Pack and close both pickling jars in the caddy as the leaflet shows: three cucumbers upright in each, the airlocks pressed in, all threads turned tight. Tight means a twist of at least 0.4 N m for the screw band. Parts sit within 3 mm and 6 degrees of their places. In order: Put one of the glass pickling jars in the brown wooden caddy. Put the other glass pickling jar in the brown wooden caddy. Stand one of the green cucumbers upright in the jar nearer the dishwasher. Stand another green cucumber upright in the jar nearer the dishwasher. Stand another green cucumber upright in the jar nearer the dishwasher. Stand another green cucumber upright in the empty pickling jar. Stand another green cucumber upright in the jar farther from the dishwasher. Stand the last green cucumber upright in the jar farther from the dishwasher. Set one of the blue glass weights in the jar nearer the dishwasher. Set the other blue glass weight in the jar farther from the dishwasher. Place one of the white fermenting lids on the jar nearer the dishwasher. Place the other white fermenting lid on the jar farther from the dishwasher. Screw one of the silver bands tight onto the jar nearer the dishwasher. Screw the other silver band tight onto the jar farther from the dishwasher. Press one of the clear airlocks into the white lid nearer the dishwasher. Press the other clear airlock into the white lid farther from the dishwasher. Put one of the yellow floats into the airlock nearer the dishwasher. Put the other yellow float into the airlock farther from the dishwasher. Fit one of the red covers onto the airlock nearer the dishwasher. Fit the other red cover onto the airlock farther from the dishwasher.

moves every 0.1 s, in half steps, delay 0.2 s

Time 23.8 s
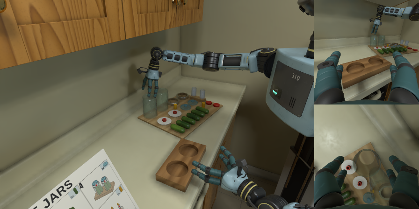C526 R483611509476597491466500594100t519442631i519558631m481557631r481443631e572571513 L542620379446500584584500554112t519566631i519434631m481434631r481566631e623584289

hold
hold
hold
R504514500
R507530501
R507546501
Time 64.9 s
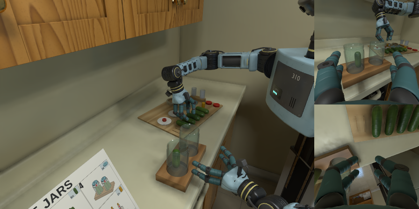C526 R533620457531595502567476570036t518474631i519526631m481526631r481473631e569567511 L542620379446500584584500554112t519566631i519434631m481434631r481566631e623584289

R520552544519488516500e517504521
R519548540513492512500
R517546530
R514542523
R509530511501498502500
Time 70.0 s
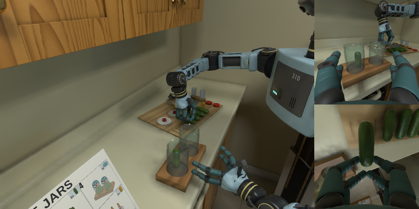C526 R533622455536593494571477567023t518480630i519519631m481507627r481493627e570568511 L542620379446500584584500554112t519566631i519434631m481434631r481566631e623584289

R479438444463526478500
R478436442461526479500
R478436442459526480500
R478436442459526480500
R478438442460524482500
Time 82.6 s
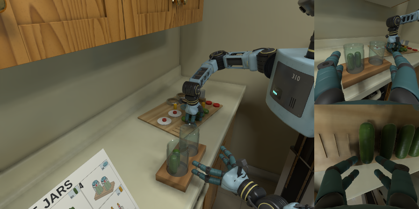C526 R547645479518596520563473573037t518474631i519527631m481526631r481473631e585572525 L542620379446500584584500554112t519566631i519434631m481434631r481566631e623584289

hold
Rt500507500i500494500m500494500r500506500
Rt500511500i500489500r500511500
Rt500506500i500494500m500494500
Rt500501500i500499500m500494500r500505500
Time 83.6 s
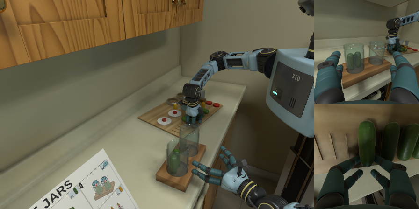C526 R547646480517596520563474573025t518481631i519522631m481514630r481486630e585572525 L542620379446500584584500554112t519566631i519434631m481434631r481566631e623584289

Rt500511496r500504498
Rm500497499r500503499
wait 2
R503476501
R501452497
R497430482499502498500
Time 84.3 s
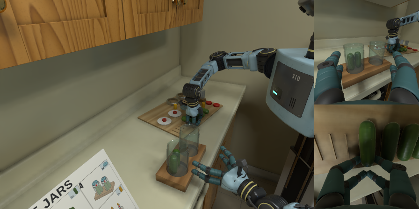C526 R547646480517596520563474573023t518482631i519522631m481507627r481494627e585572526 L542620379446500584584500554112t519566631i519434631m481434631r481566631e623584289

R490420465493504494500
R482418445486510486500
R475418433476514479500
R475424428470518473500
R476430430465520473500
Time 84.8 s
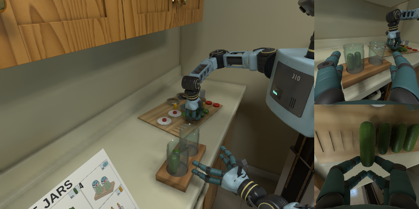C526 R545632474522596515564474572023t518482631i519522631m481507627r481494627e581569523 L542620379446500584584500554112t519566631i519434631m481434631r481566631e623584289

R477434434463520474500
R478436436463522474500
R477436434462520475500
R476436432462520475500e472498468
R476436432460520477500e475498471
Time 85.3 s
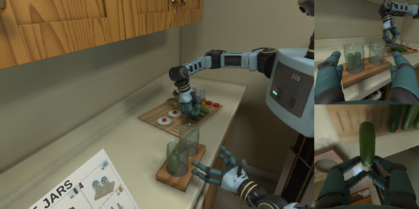C526 R541618459540591488570479569023t518482631i519522631m481507627r481494627e575569517 L542620379446500584584500554112t519566631i519434631m481434631r481566631e623584289

R478436431460522477500
R479436433460522477500
R479438433460522477500
R478440431459520480500
R478444429459520480500
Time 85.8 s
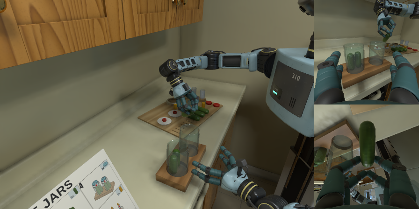C526 R536605444550576459576484563023t518482631i519522631m481507627r481494627e570569511 L542620379446500584584500554112t519566631i519434631m481434631r481566631e623584289

R478448429458520482500
R478452429458522482500
R480458430458522482500
R480464430456522483500
R479470428457522485500
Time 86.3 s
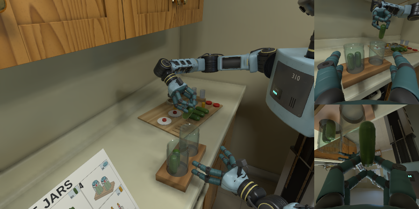C526 R530593428551551431583491555023t518482631i519522631m481507627r481494627e567573506 L542620379446500584584500554112t519566631i519434631m481434631r481566631e623584289

R479476427457522485500
R479482427457522485500
R478486425456522488500
R477490418456522488500
R475494413457522490500
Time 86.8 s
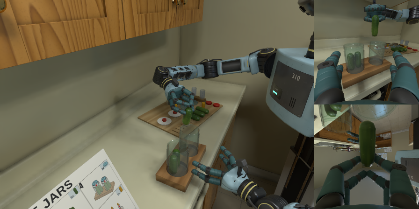C526 R526588414545526414589495545023t518482631i519522631m481507627r481494627e567581500 L542620379446500584584500554112t519566631i519434631m481434631r481566631e623584289

R475502413467518492500
R478514420478512494500
R486528445488506498500
R493536468
R500530489
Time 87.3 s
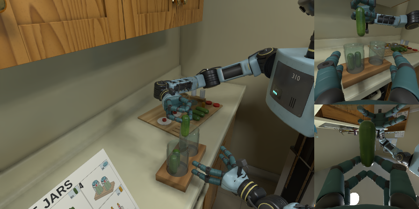C526 R520588396535501406594499535023t518482631i519522631m481507627r481494627e565588489 L542620379446500584584500554112t519566631i519434631m481434631r481566631e623584289

hold
R503506503500502500500
hold
hold
hold
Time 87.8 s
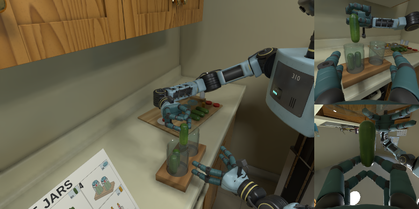C526 R519592395534500406594500534023t518482631i519522631m481507627r481494627e565590487 L542620379446500584584500554112t519566631i519434631m481434631r481566631e623584289

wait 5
R503498503
hold
hold
R504518500
R504538500
R504558500
R503566501
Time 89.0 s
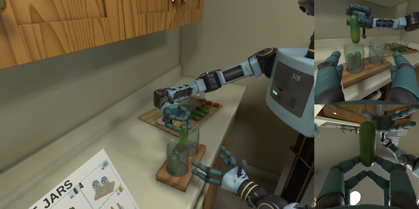C526 R519594394534500406594500534023t518482631i519522631m481507627r481494627e566591487 L542620379446500584584500554112t519566631i519434631m481434631r481566631e623584289

R503566501502500499500
R503560501
R503548501
R503534501
R503520501
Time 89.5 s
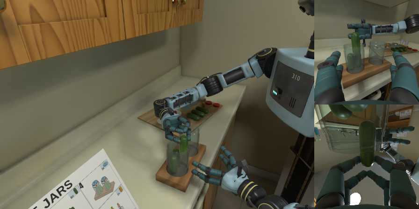C526 R519607394534501406594499534023t518482631i519522631m481507627r481494627e567594483 L542620379446500584584500554112t519566631i519434631m481434631r481566631e623584289

hold
hold
hold
hold
Rt500505499i500490497m500499500r500501500
Rt500501500i500501500m500499500r500499500
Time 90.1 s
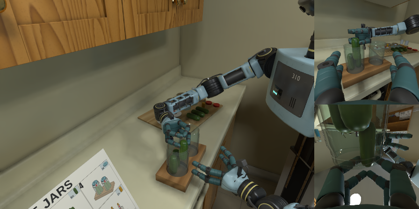C526 R519609394534501406594499534023t518482631i519522631m481507627r481494627e567595482 L542620379446500584584500554112t519566631i519434631m481434631r481566631e623584289

Rt500498500i500502500m500502500r500498500
Rt500496500i500504500m500504500r500496500
R503498503t500490500i500509500m500514502r500486502
Rt500479500i500520500m500527504r500472504
Rt500474501i500529500m500533505r500462504
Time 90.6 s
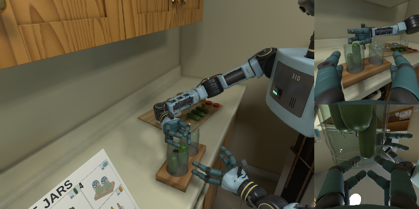C526 R519609394534501406594499534034t518477631i519527632m481512628r481488628e567595482 L542620379446500584584500554112t519566631i519434631m481434631r481566631e623584289

Rt500465500i500531500m500543502r500456502
Rt500476500m500530501r500470501
Rm500519499
Rt500494499i500507499m500512498r500490499
R503496503r500494499
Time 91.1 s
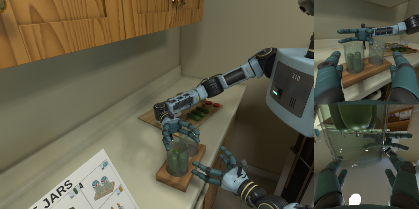C526 R519609394534501406594499534108t518437632i519562632m481559633r481440632e567595482 L542620379446500584584500554112t519566631i519434631m481434631r481566631e623584289

R503476503
R505452507t500504499i500496499m500497499r500503499
R510434524503498501500t500512500i500489500m500489500r500511500
R518430544505496502500i500489500m500489500r500511500
R525440566512492504500t500511500i500489500m500489500r500511500
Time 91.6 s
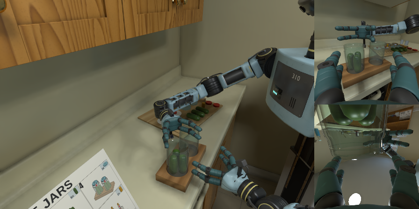C526 R520602396534502406594499534100t518442632i519559631m481559632r481441632e567593485 L542620379446500584584500554112t519566631i519434631m481434631r481566631e623584289

R529452577520490507500t500511499i500489499m500490499r500510499
R531470580529486508500t500511500i500489500m500490500r500510500e501450565
R531484580534482510500t500511500i500489500m500489500r500511500
R529496581539480510500t500512500i500488500m500488500r500511500
R529506581539478512500t500512500i500488500m500489500r500511500
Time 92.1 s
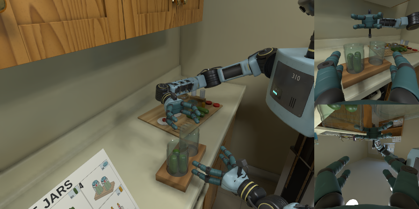C526 R525595409540517410592497540071t518457631i519544631m481545631r481455631e568586499 L542620379446500584584500554112t519566631i519434631m481434631r481566631e623584289

R529514581542478513500t500512500i500488500m500489500r500511500
R531520580543478515500t500505500i500489500m500489500r500512500
R531526580543478515500t500505500i500495500m500495500r500505500
R531528580542478518500i500496500m500495500r500505500
R530532579542478518500t500505499i500495499m500495499r500505499
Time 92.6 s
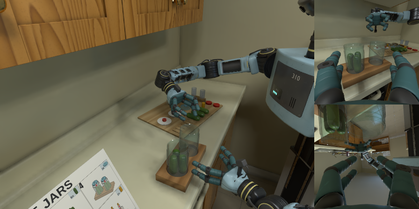C526 R530599425549544425586492551041t518471631i519529631m481530631r481470632e569577507 L542620379446500584584500554112t519566631i519434631m481434631r481566631e623584289

R530534579542478517500t500501500i500498500m500497500r500503500
R530536579542478517500
R531536576540478518500
R531538576541478520500t500499500
R531538576539478521500
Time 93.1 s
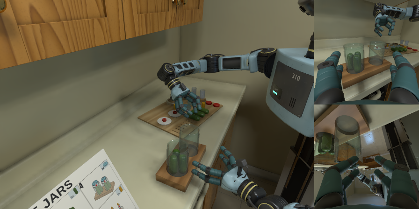C526 R536606441551568447579487560036t518474631i519526631m481527631r481473631e572572513 L542620379446500584584500554112t519566631i519434631m481434631r481566631e623584289

R532540578540478523500
R531538576540478523500
R531540576540478523500
R530538574538478523500
R530538574536478524500
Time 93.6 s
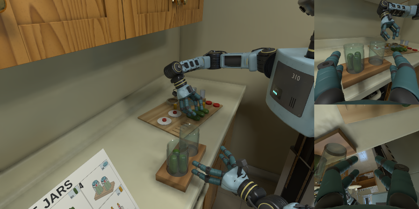C526 R543616459543587478572481567037t518473631i519526631m481527631r481473632e577569519 L542620379446500584584500554112t519566631i519434631m481434631r481566631e623584289

R532538573536480524500
R532538573537480526500
R534538573535480527500
R531540571531482524500
R532542569528484521500
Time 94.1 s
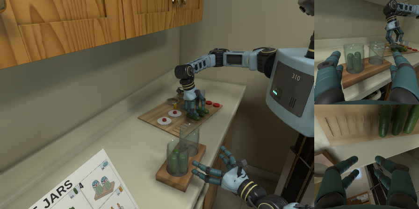C526 R548624474528596506566477571037t518473631i519526631m481527631r481473632e584567526 L542620379446500584584500554112t519566631i519434631m481434631r481566631e623584289

R531544565522488517500
R529544560515490511500
R523546545
R517544530503496503500
R511532515
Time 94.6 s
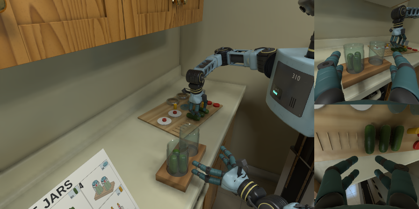C526 R553633486518596520563474573037t518473631i519526631m481527631r481473632e594568532 L542620379446500584584500554112t519566631i519434631m481434631r481566631e623584289

R506518508501500502500
R503506503
hold
hold
hold
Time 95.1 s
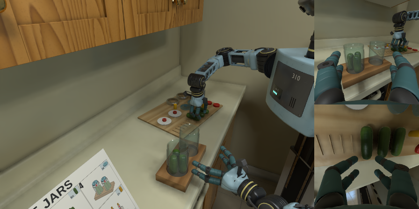C526 R554636488517597520563474573037t518473631i519526631m481527631r481473632e595568532 L542620379446500584584500554112t519566631i519434631m481434631r481566631e623584289

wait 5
R501500497
hold
hold
hold
hold
R510516503500498500500
R515532505
R516544508502496499500
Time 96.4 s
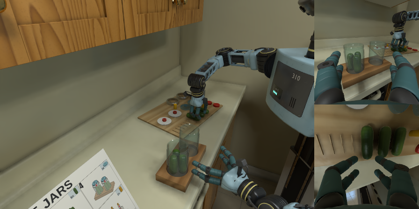C526 R554637487517597520563474573037t518473631i519526631m481527631r481473632e595569532 L542620379446500584584500554112t519566631i519434631m481434631r481566631e623584289

R515546509
R510538509
R507528506500500500500
R505516502
hold
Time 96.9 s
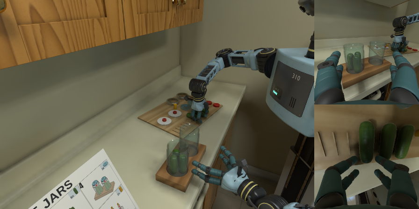C526 R556645489517596521561473574037t518473631i519526631m481527631r481473632e596571532 L542620379446500584584500554112t519566631i519434631m481434631r481566631e623584289

R503502501
Rt500506500i500493500m500493500r500506500
Rt500511500i500489500m500489500
Rt500505500i500494500m500494500r500506500
Ri500499500m500494500r500506500
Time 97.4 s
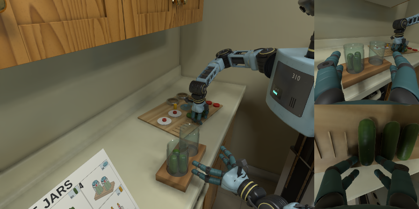C526 R557646489517596521561473574031t518477631i519523631m481524631r481476632e596571532 L542620379446500584584500554112t519566631i519434631m481434631r481566631e623584289

Rt500503499i500496499m500498499r500502499
Rt500507498i500490497m500492497r500507497
Rt500511496i500483494m500487494r500512495
Rt500512496i500480493m500485494r500514495
Ri500481493m500490496
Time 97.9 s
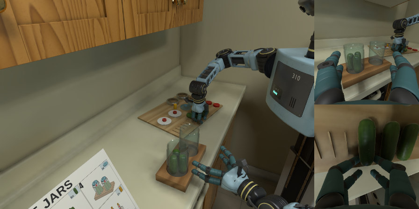C526 R557646489517596521562473574024t518480631i519521632m481514630r481484630e596571532 L542620379446500584584500554112t519566631i519434631m481434631r481566631e623584289

hold
hold
R502476499e499484503
R501454497e502482504
R494434485497502497500e494478502
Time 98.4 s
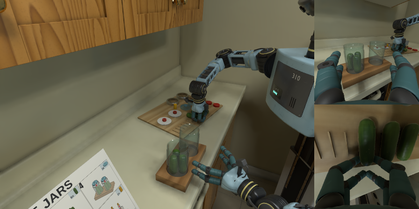C526 R557646489517596521562473574022t518481631i519520631m481505626r481492627e596571532 L542620379446500584584500554112t519566631i519434631m481434631r481566631e623584289

R490428471493506492500
R481428458483512485500
R476432452476516479500
R475438450469520476500
R476444452465522473500
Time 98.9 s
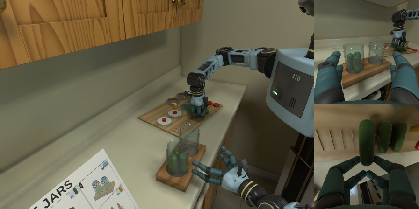C526 R554632484524596513564474573022t518481631i519520631m481505626r481492627e593567531 L542620379446500584584500554112t519566631i519434631m481434631r481566631e623584289

R477448453463524474500
R477450455463524474500
R479452454464524476500
R479452454462522477500
R479454454460522477500
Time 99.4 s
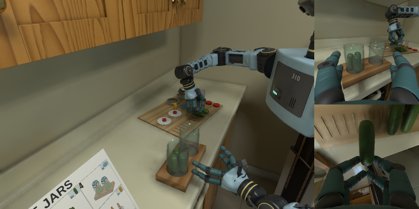C526 R549621472542589482572480567022t518481631i519520631m481505626r481492627e588567528 L542620379446500584584500554112t519566631i519434631m481434631r481566631e623584289

R479454454460524477500
R479454454461524479500
R479454454459524480500
R479456454460524482500
R478456453458524482500
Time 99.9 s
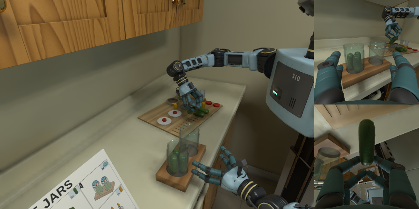C526 R545612463549575455578485560022t518481631i519520631m481505626r481492627e585569526 L542620379446500584584500554112t519566631i519434631m481434631r481566631e623584289

R480456452458524483500
R478456453459524484500
R480458452457524485500
R480458452457524485500
R480460452456524488500
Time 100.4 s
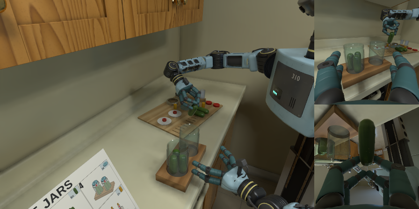C526 R540603453547552429586491550022t518481631i519520631m481505626r481492627e584572525 L542620379446500584584500554112t519566631i519434631m481434631r481566631e623584289

R480460450456524488500
R480460450457524490500
R479462448457524490500
R479462444458524491500
R478464440458522493500e497524488
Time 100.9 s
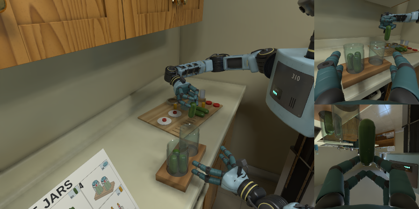C526 R535593441536521409593497536022t518481631i519520631m481505626r481492627e584576524 L542620379446500584584500554112t519566631i519434631m481434631r481566631e623584289

R476470436465518495500
R477480438472514496500
R483500453
R490518471
R497522488
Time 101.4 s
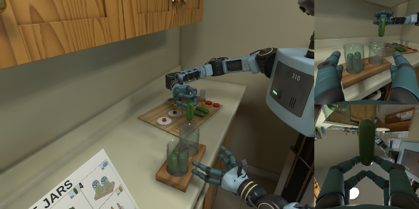C526 R530588430527501404596500527022t518481631i519520631m481505626r481492627e582581520 L542620379446500584584500554112t519566631i519434631m481434631r481566631e623584289

hold
R504506500500502500500
hold
hold
hold
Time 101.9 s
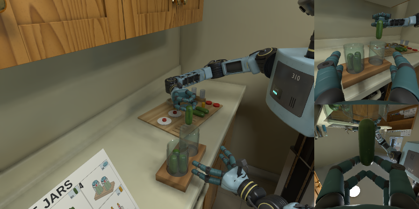C526 R529591429526500403597500526022t518481631i519520631m481505626r481492627e582583519 L542620379446500584584500554112t519566631i519434631m481434631r481566631e623584289

R502498499
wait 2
R503518501503500501500
R503538501503498503500
R501560502
R502566499
R503566501
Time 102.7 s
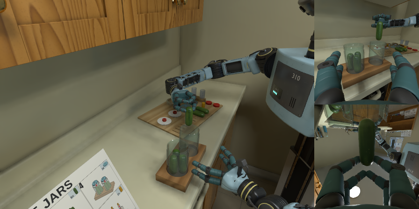C526 R529596429526502404596501526022t518481631i519520631m481505626r481492627e581584518 L542620379446500584584500554112t519566631i519434631m481434631r481566631e623584289

R502562499
R503550501
R503538501
hold
R503510501
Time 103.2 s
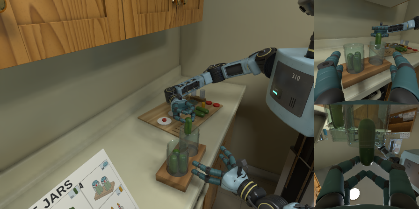C526 R529607429527502404596501527022t518481631i519520631m481505626r481492627e581589515 L542620379446500584584500554112t519566631i519434631m481434631r481566631e623584289

hold
hold
hold
Rt500508498i500485495m500497499r500503499
Rt500503500i500495499m500499500r500501500
Rt500499500i500501500m500501500r500499500
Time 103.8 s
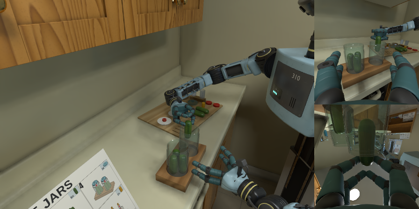C526 R529609429527502404596501527022t518481631i519520631m481505627r481492627e581589515 L542620379446500584584500554112t519566631i519434631m481434631r481566631e623584289

Rt500497500i500503500m500503500r500497500
Rt500495499i500505499m500505500r500495500
Rt500485500i500516499m500521503r500479503
Rt500475500i500526499m500533504r500469504
Rt500466500i500531500m500539505r500463504
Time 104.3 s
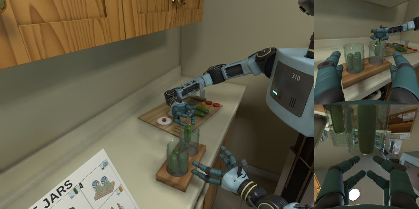C526 R529609429527502404596501527032t518476631i519524631m481509627r481488628e581589515 L542620379446500584584500554112t519566631i519434631m481434631r481566631e623584289

Rt500471500i500527501m500541502r500461501
Rm500529500
Ri500510499m500517498r500483498
Rt500497500i500507499m500508498
R503492503r500496499
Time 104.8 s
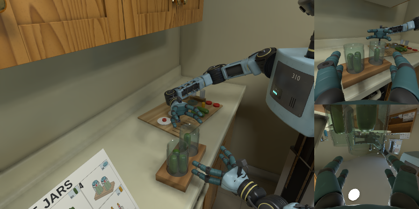C526 R529609429527502404596501527109t518436631i519561632m481562632r481438632e581589515 L542620379446500584584500554112t519566631i519434631m481434631r481566631e623584289

R505482507
R511476517503500501500t500511500i500489500m500490500r500510500
R517482532507498501500m500488500r500512500
R525492546513494501500t500510499i500489499m500489499r500511499
R528500553520488502500t500510499i500490499m500490499r500510499
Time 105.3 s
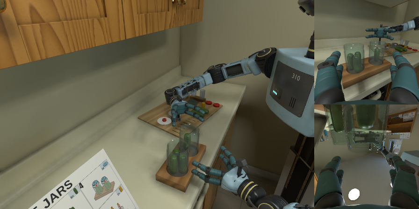C526 R530607430526503404596501526103t518441632i519560632m481560632r481439632e583587517 L542620379446500584584500554112t519566631i519434631m481434631r481566631e623584289

R528506558528484504500t500511500i500490500m500489500r500511500
R528508558535480505500t500512500i500488500m500488500r500512500
R528510558540480507500t500512500i500488500m500488500r500512500
R530510557542478509500t500511500i500489500m500488500r500512500
R530510557543478510500t500512500i500489500m500488500r500512500
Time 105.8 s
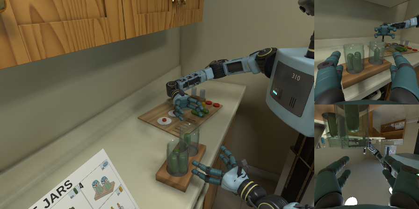C526 R535608441534519408594498534070t518458631i519544631m481544631r481456631e585581522 L542620379446500584584500554112t519566631i519434631m481434631r481566631e623584289

R529512555541476511500t500510500i500488500m500488500r500512500
R527514556542476513500t500505500i500495500m500495500r500505500
R529514555542476513500t500503500i500495500m500495500r500505500
R529514555542478513500t500504499i500495499m500495499r500504499
R531514554540478514500t500501500i500497500m500497500r500503500
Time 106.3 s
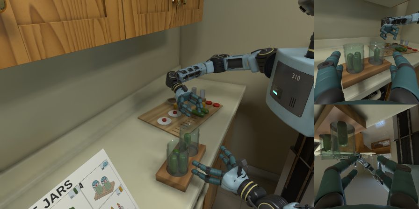C526 R540611453544547423588493547042t518472631i519530631m481529631r481470631e586575525 L542620379446500584584500554112t519566631i519434631m481434631r481566631e623584289

R529514555541478516500i500498500m500499500
R528516553539476516500e506472510
R528518553540476518500
R530518553540476518500
R530518553540478518500
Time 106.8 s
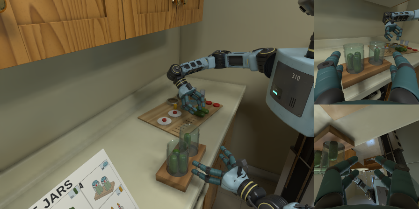C526 R546615464548570447581487557037t518474631i519527631m481526631r481474631e588569528 L542620379446500584584500554112t519566631i519434631m481434631r481566631e623584289

R532518552538478519500
R529518551539478521500
R530520553537478522500
R529522551537478522500
R532524552537478522500
